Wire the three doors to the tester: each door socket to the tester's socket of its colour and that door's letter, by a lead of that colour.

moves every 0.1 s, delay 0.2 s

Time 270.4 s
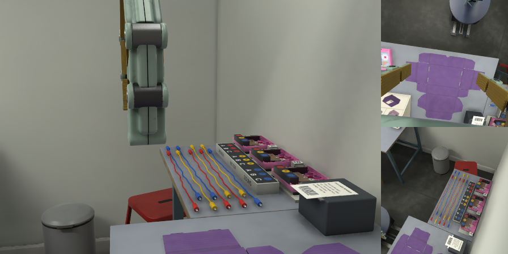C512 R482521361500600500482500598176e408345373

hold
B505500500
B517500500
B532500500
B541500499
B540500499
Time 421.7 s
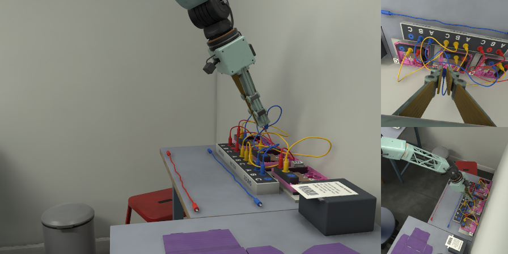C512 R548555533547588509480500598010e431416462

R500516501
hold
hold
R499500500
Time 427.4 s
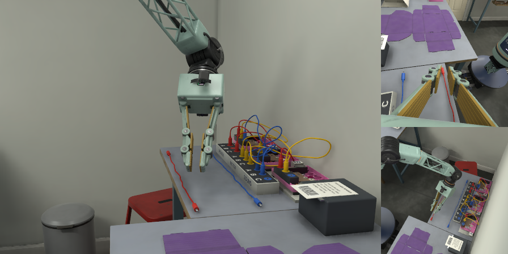C512 R500570478494568427400500509021e438437479

R501514490490489498500
R501507495495494499500
hold
hold
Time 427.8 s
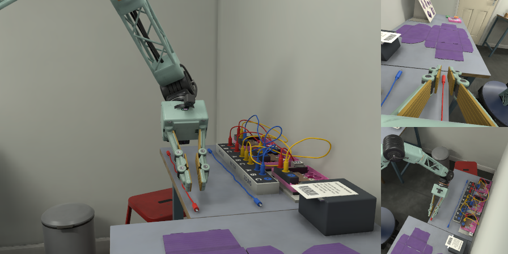C512 R500578471514551415401501484021e435444489

hold
R499506500
R498512499
R498518500
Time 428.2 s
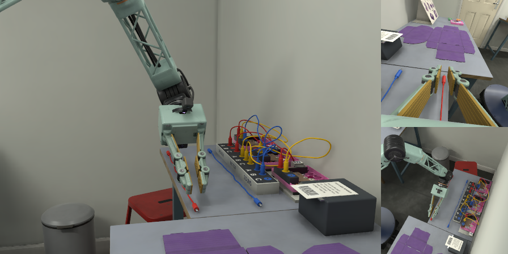C512 R500579470516550415402501482021e435444489

R499519500
R499516500
R500510499
R500504500
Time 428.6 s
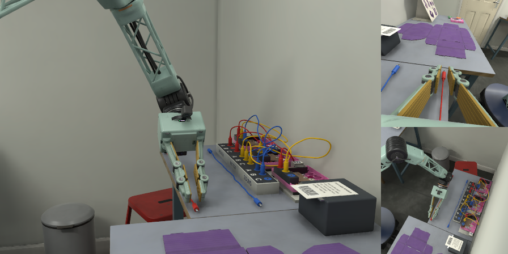C512 R499585470516550415402500482021e436449491

hold
R500501500500500500479
hold
hold
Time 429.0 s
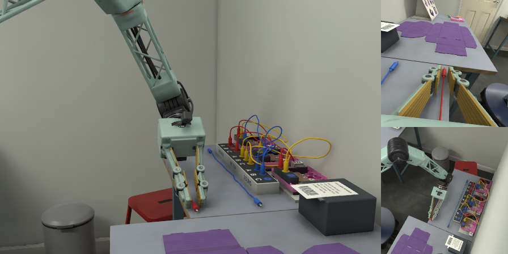C512 R499588470516550415402500482021e437451492

hold
hold
hold
hold
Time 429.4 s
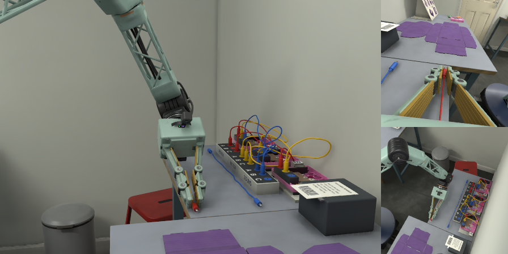C512 R499588470516549414402500482011e437451492

hold
R500496501
R500491502501500500500
R499482504504502501500
R497475508507505501500
R494467513513510502500
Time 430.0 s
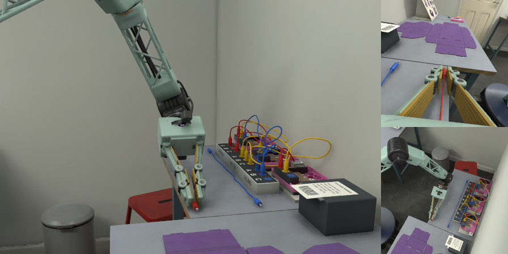C512 R499586471516550415402500482010e437450492

R492461517518514502500
R489458520523517502500
R488459522525519501500
R489461525526520500500
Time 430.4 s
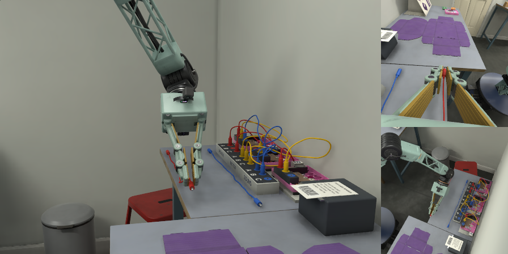C512 R497574476506563422400502493010e433436484

R494467528526521498500
R501476534524521497500
R509485540521520496500
R517493545519520495500
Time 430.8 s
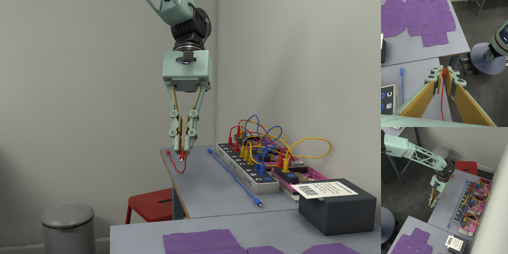C512 R493558486492585448402502519010e427417467

R523498548518520494500
R525502550517519492500
R525503551516519491500
R524502552516519489500
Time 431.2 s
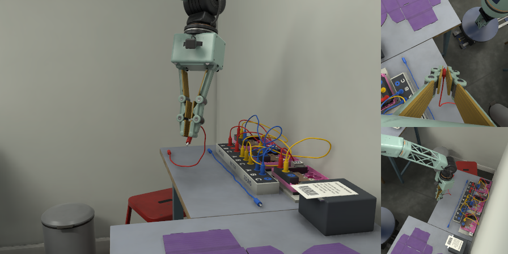C512 R497554501488595471410501543010e428414461

R524502552516519488500
R523503553515519487500
R524503554514519486500
R524503555513519484500
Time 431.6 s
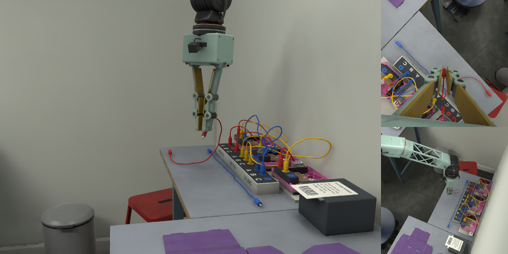C512 R508555524496600495427501568010e430416463

R523503553512519483500
R521503550511518483500
R519504547509518483500
R517508542508517484500
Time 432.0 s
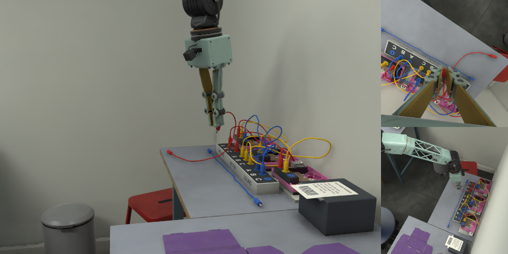C512 R518556546515599508449501586010e427418469

R515513537506515484500
R513518532505514485500
R510523526504511488500
R509526518502508491500
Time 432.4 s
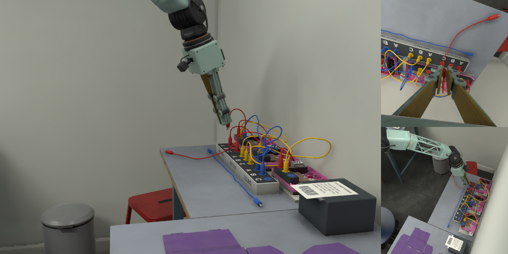C512 R525558561534593511468500595010e423423479

R506524509
R503518503501501497500
hold
R500504500
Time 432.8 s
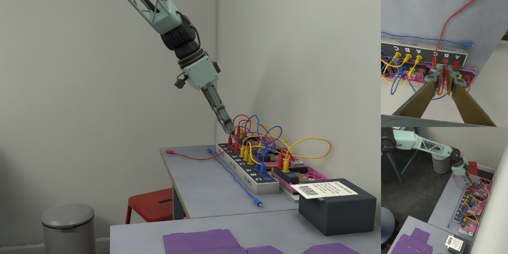C512 R529567570548588508482501598010e423431488

hold
R500501500
hold
hold
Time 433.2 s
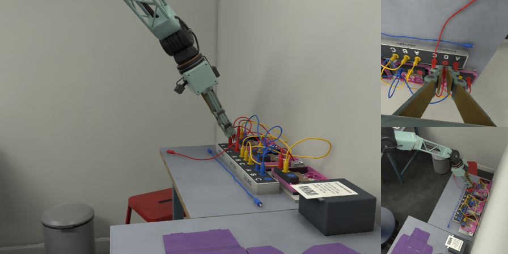C512 R529570571549587509482500598010e423432489

hold
R500501500
R500504500
R500508500
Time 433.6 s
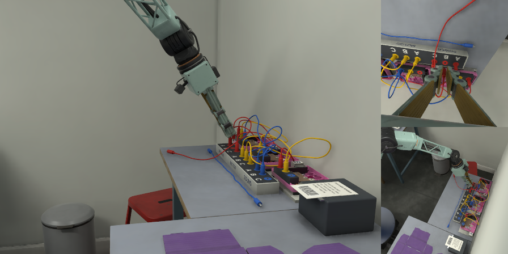C512 R529570571549587509482500598010e423432489

R500513500
R500514500
R500513500
R500510500
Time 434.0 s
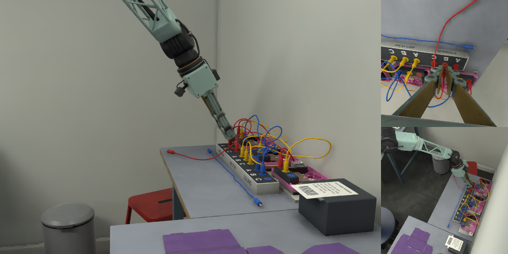C512 R529573571549587509482500598010e424433490

R500509500
R500510499500500500500
R500511499
R500511500
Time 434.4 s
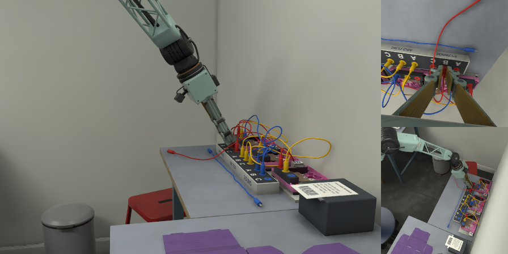C512 R529577571550586509482500598010e425435491

R500509500
hold
hold
R500503500
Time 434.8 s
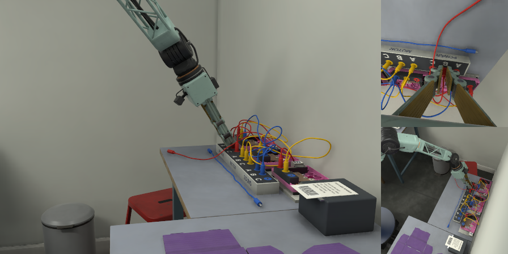C512 R529579571550586509482500598010e425436491

R500499500
R500498499
hold
hold
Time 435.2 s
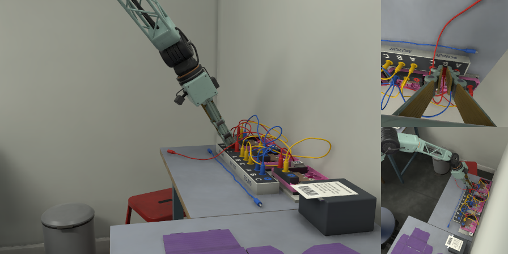C512 R529579571549587509482500598010e425436491

R500498500500500500514
R500498500500500501510
hold
hold
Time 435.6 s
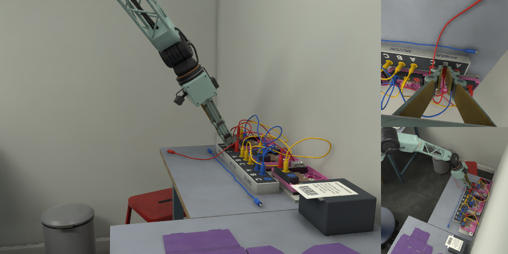C512 R529579571550586509482500598010e425436491

hold
hold
R499498500
R497495500
R492489499499501501500
